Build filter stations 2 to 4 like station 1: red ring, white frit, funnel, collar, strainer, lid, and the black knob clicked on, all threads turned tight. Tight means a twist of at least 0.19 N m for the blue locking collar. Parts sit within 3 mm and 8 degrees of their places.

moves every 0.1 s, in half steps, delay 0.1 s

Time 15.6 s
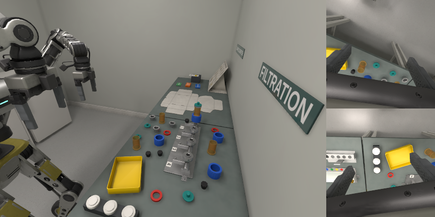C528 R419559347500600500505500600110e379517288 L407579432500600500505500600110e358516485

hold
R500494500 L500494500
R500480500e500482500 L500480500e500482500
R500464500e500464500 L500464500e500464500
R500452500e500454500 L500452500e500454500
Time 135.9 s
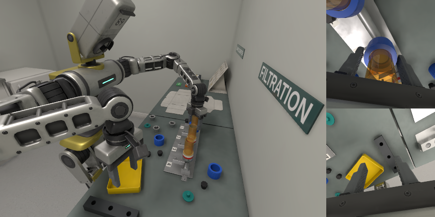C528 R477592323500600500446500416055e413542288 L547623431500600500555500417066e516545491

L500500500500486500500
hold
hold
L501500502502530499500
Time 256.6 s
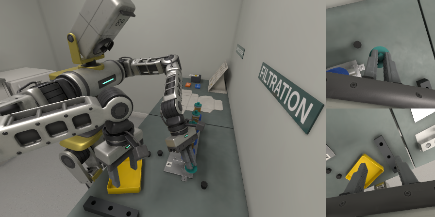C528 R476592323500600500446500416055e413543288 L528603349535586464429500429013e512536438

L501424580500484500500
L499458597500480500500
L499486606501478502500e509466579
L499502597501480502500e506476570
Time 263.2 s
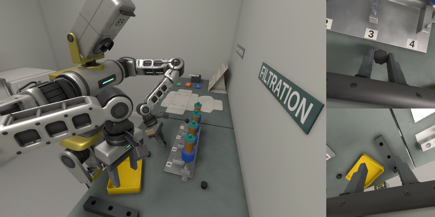C528 R477592323500600500446500416055e413543288 L506635409548587486472500404026e519547458

L576458593500492500500e483506681
L577464590500492500500e463522673
L573476579502494499500e456516636
L564488563502496499500e459510596
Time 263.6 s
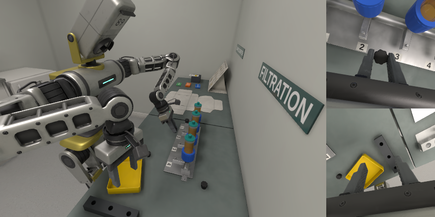C528 R477592323500600500446500416055e413543288 L522626428548587488477499403026e515546493

L548504537e474516556
L530516518500498500500
L515512506
hold
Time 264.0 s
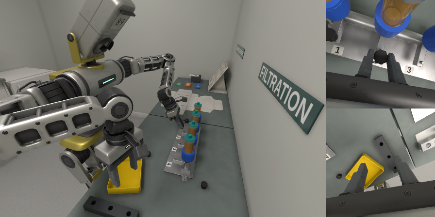C528 R477592323500600500446500416055e413542288 L531628435548587489478500402026e509549506

L500500500
hold
L502502499
L508502498
L514504497
L514506497
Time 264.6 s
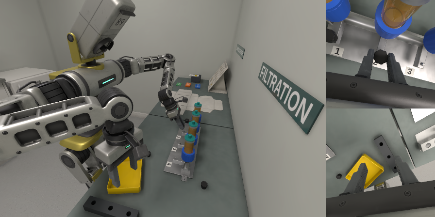C528 R476592323500600500446500416055e413542288 L532628435548587489478500402026e509549506

L510510497
L505510497
L504512498
L502516499
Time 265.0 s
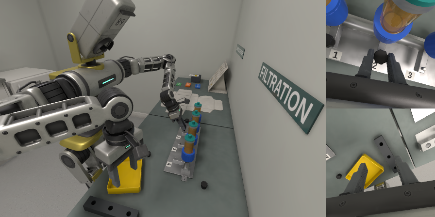C528 R477592323500600500446500416055e413542288 L534630435548587489478500402026e510550505

L500522500
L500524500
L498532501
L501540502
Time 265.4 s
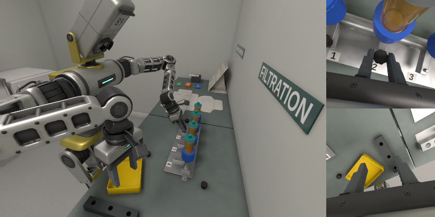C528 R476591323500600500446500416055e413542288 L534632435550586489479500402026e510551504

L500534500
L500536500
L500534500
L500526500
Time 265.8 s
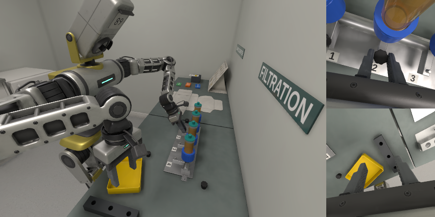C528 R476592323500600500446500416055e413542288 L534634435551585489479500402026e510553504

L500516500e503496494
L500510500
L500504500
hold
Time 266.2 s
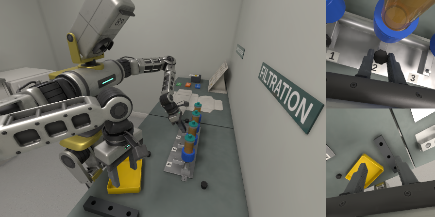C528 R476592323500600500446500416055e413543288 L534634435550586489479500402026e510552504

hold
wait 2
L500500500
L500496500
hold
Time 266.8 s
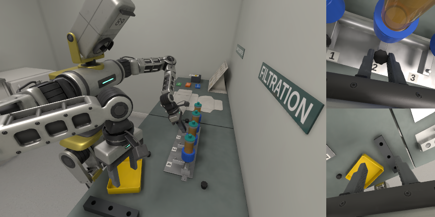C528 R476592323500600500446500416055e413542288 L534634435549586489479500402026e510552504

hold
L500500500500500500500
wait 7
L500500500500500500515
hold
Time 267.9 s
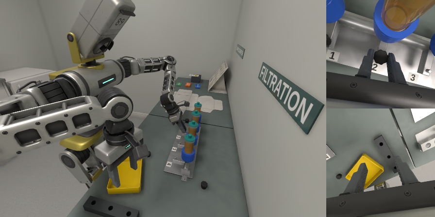C528 R477592323500600500446500416055e413542288 L534634435549587489479500402026e510552504

hold
hold
R509508513499492498500 L500476500
R519518531497480495500 L501446502
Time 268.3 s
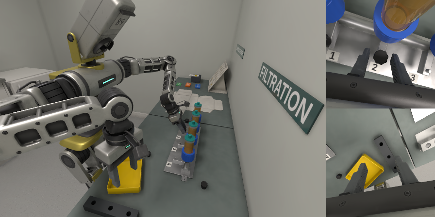C528 R477592323500600500446500416055e413542288 L534634435549587489479500402041e510552504

R532532551494466489500 L504416511501496502500
R541540566494454485500 L507398521499492503500e473450533
R544546576495448482500 L511388533499486503500e465446540
R540546581495446482500 L515388544500482504500e459456546
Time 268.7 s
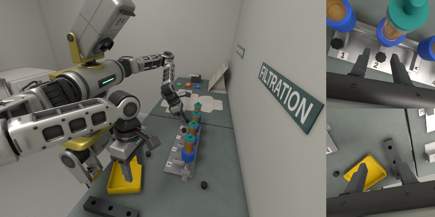C528 R483598332507600498466500406055e422542289 L535617437548587491481500402041e507544510

R536548585497444481500 L517390555501478506500e458470544
R530548588501444481488 L520394562501474506500e459476541
R521548591503444480500 L522396565500474504500e460476531
R512548592504444482500 L522398565500474504500e466484526
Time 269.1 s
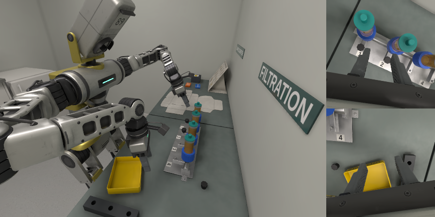C528 R490608350520598501506500400053e436544293 L538594448546589498497499400041e497537519

R504548594506444481500 L519406560500476504500e474486519
R498548595508444482500 L517420552500478504500
R486546595509444484500 L516440541502482504500
R479546594510446485500e541536525 L512460530502488504500
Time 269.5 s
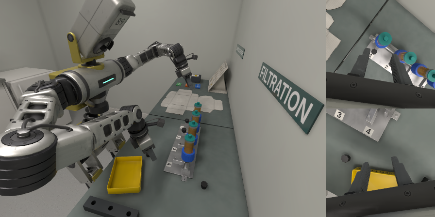C528 R491618370530594516546500411043e447550297 L542574461543590505514499401041e491533524

R472546595511448487500 L511484517501492502500
R471546592512452489500 L509502509
R476546577510462490500
R486546562508470493500 L503504501
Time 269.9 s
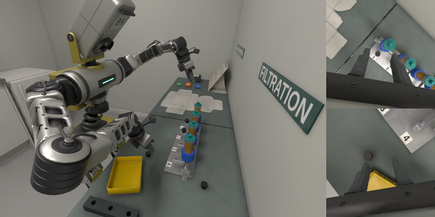C528 R485628390529589534576500435043e456559303 L544569465541591509521500402041e491533524

R495540541505482497500
R504530523
R503516510
hold
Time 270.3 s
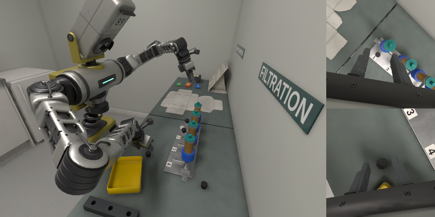C528 R484636400526587542584500446043e460567309 L545570465541591509521500402041e491533524

hold
hold
R499522498e500510504
R500544500e497524504
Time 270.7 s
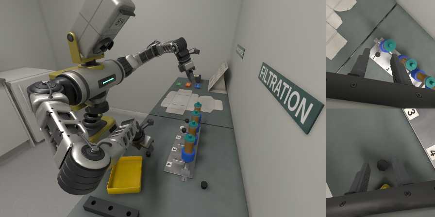C528 R484637400527587542584500446043e460568309 L545570465541591509521500402041e491533524

R500546500e497528506
R500534500e496522505
R500520500e498510501
hold
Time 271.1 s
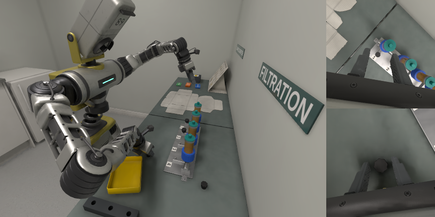C528 R484646400526587542584500446043e460573310 L545570465541591509521500402041e491533524

hold
R500500500
R500500500500500500469
hold
hold
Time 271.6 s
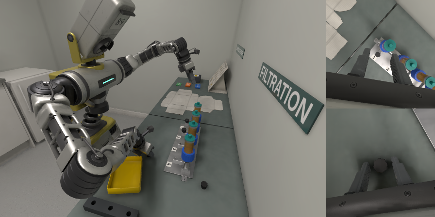C528 R484647400527587542584500446035e460573311 L545570465541591509521500402041e491533524

hold
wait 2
R500484500
R505464502500504500500
R523452505500518500500
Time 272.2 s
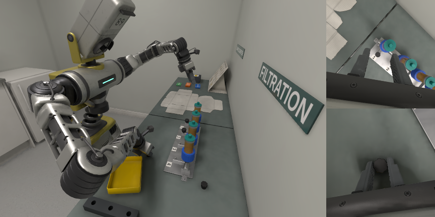C528 R484645400527587542584500446026e460573310 L545570465541591509521500402041e491533524

R543450511500532500500
R562452514500546500500e531498531
R575456516500556500500e540500544
R580460517500560500500e543506554
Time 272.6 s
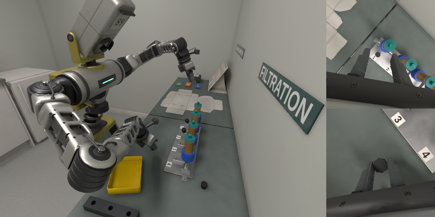C528 R492635402535587535571500429026e464571313 L545570465541591509521500402041e491533524

R580464517499560498500e544506560
R579470516499560498500e543504565
R577474515500558500500e539502567
R567484513500550500500
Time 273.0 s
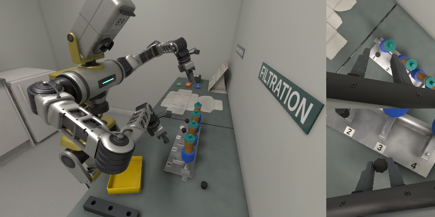C528 R511627407547587514529500404026e475571330 L545570465541591509521500402041e491533524

R556496510500538500500
R541508505501522497500
R526516502499510498500
R512512500
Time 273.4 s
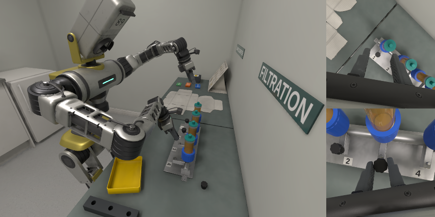C528 R521626408549587503506500400026e478573337 L545570465541591509521500402041e491533524

R503504501500500500500
hold
hold
R507502501501500497500
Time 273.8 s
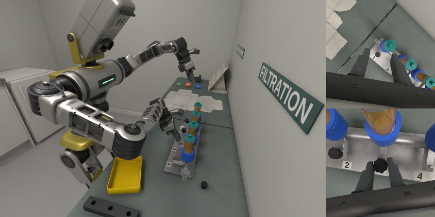C528 R523628409549587502504500400026e478573338 L545570465541591509521500402041e491533524

R513504499
R514508501500500496500
R512508500
R507510501501500497500
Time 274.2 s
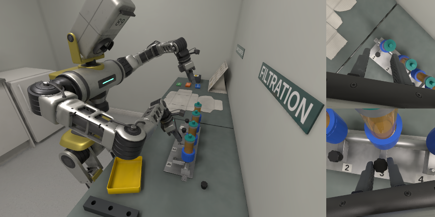C528 R525629409551586502504500400026e478574338 L545570465541591509521500402041e491533524

R504512500
R502516499
R500522500
R497526499
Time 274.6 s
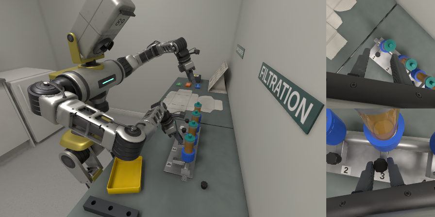C528 R526631409552585502504500400026e477575339 L545570465541591509521500402041e491533524

R497530499
R500528500
R500534500
hold
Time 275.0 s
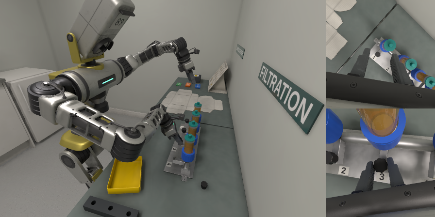C528 R526634409554584502504500400026e477577339 L544569465541591509521500402041e491533524

L504504500500500500500
R500524500
R500514500
R500508500
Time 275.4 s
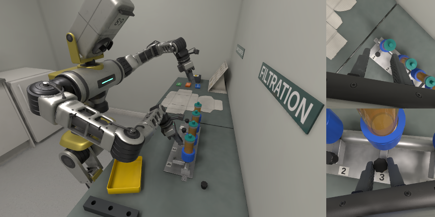C528 R526634409554584502504500400026e477577339 L544570465541591509521500402041e491533524

R500504500
hold
R500502500
hold
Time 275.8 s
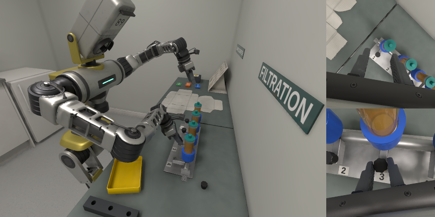C528 R526634409553585502504500400026e477577339 L545570465541591509521500402041e491533524

hold
R500500500
R500496500
hold
hold
hold
R500500500
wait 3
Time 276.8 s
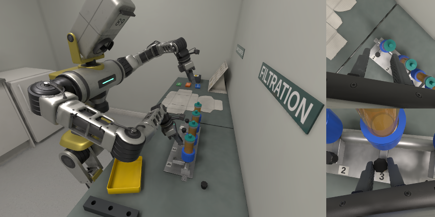C528 R526634409552585502504500400026e477577339 L545570465541591509521500402041e490533524

R500500500500500500515
hold
hold
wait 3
R487480498
